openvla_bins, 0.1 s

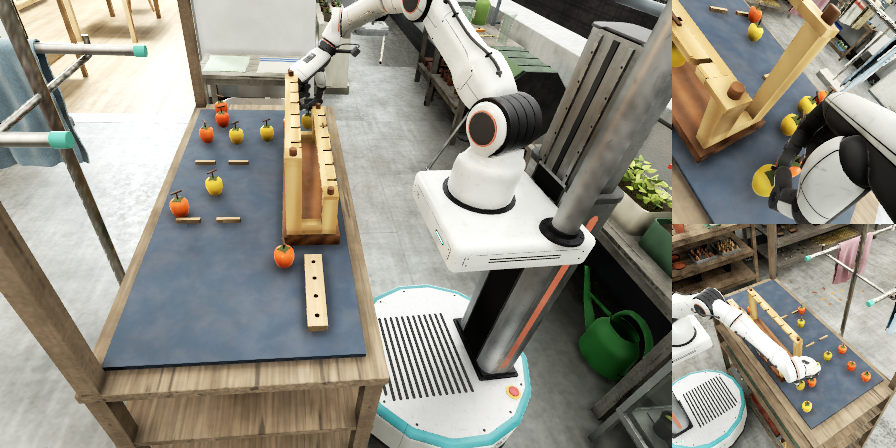R -98 -393 1360, -5 77 64, -86 29 -42, 0, tips 25 55 155, 27 75 157, 9 62 95, -14 58 85, -30 58 77. Base. Camera 1484, 6 -76 -64

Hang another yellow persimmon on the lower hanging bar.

128 126 127 128 128 128 0 128 128 128 128 128 128 128 128 126 128 128 127 128 128 127 128 128 128
